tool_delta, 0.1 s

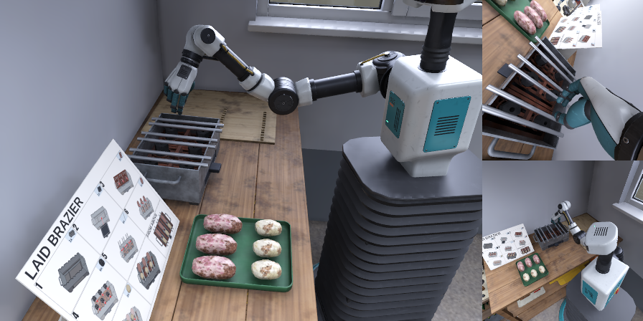R -177 552 1093, -24 96 15, -27 8 -96, 17, tips 15 30 124, 23 63 125, 7 62 125, -10 40 66, -21 39 60. Base. Camera 1561, 2 57 82, 100 -3 0

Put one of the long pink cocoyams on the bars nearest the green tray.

R500500500500500500499t500500500i500500500m500500500r500500500l500500500 B500500501
